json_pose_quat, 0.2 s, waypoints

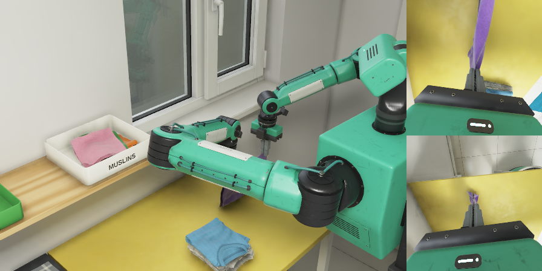R 606 -185 913, 0 1 -100, -99 -15 0, 2. L 568 60 913, 0 1 -100, -99 -14 0, 2. Base. Camera -458 1077 1907, 65 -58 -49, -67 -75 0
{"right": {"position": [0.606, -0.185, 0.913], "rotation": [0.004, -0.758, 0.652, 0.001], "gripper": 0.002}, "left": {"position": [0.568, 0.060, 0.913], "rotation": [0.003, -0.756, 0.655, 0.002], "gripper": 0.002}, "base": [0.000, 0.000, 0.000]}

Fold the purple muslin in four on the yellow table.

{"right": {"position": [0.616, -0.181, 0.938], "rotation": [0.001, -0.747, 0.665, -0.001], "gripper": 0.000}, "left": {"position": [0.593, 0.065, 0.938], "rotation": [0.006, -0.765, 0.644, 0.001], "gripper": 0.000}}
